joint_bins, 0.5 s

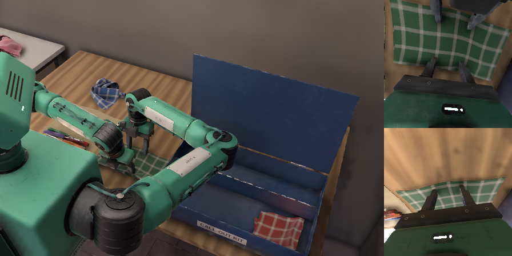R joints 75 16 -88 89 -92 92 72, 525 10 18, -23 0 -97, 3 -100 0, 57. L joints 70 21 -93 122 55 -95 103, 428 6 17, 24 0 -97, 3 -100 0, 57. Torso joints 589. Base. Camera -257 -571 1041, 66 30 -69, 42 -91 1

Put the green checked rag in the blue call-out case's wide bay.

126 128 127 127 126 126 127 110 127 128 127 126 126 130 126 109 128 128 128 128
